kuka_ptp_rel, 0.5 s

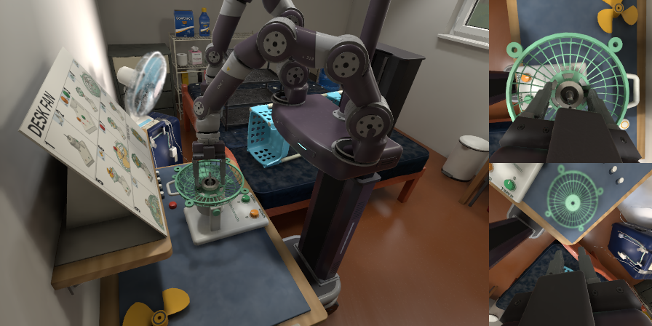R joints 20 15 11 132 -1 23 -73, 320 -287 281, -1 0 -100, 81 -59 0, 30. L joints -36 34 35 76 -28 47 134, 429 12 206, 9 37 -93, 97 -24 -1, 69. Torso joints 798. Base. Camera 605 650 754, -34 -74 -58, -93 37 6

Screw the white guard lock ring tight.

R: PTP_REL {A1 0.03, A2 -0.05, A3 0.01, A4 0.06, A5 0.02, A6 -0.03, A7 -0.05}
L: PTP_REL {A1 7.44, A2 -2.19, A3 0.31, A4 1.02, A5 18.55, A6 -4.73, A7 7.11}
L: GRIP(65.5)
